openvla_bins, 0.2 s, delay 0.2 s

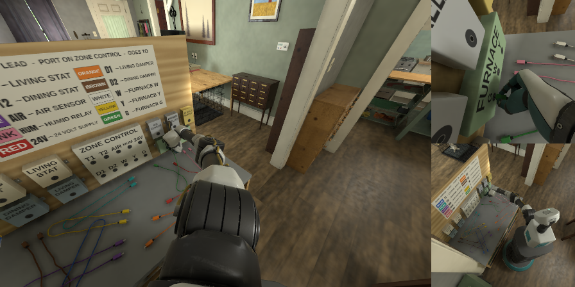R -301 28 959, -71 33 62, 66 3 75, 1, tips 14 35 124, 16 57 126, 7 45 63, -10 43 56, -22 42 51. Base. Head -83 39. Camera 1554, 0 -77 -63

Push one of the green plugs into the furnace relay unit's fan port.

127 127 128 128 129 128 0 128 128 128 128 128 128 128 128 128 128 128 128 128 128 128 128 128 128 128 128
